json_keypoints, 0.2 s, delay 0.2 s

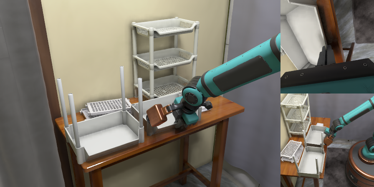R 566 127 26, 50 2 -86, -86 -4 -50, 2. Camera -232 623 598, 84 -35 -42, -40 -92 -3
{"arm": {"points": [505.7, 124.9, 129.2, 575.9, 127.9, 31.2, 556.6, 127.0, 19.9]}}

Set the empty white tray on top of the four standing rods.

{"arm": {"points": [496.9, 114.5, 204.1, 566.7, 118.2, 106.1, 549.4, 117.3, 95.8]}}
